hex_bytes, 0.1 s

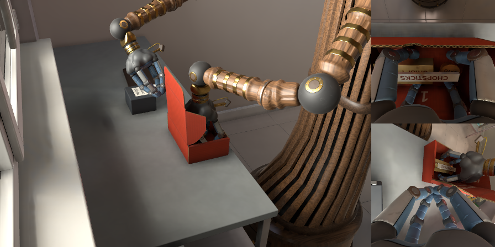R -105 735 1319, 52 75 -42, -30 -30 -91, 3, tips 0 -11 180, 11 0 180, 0 12 180, -11 1 180. L 51 863 1170, 0 100 0, 91 0 -41, 95, tips 0 57 179, 58 0 179, 0 -58 179, -57 0 179. Base. Camera 1675, 0 56 83, 100 0 0

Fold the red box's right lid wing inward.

7FC8007FC800800800FFF800800800800800800800800800800800800800800800800800800817800800800800800800800800800800800800800800800
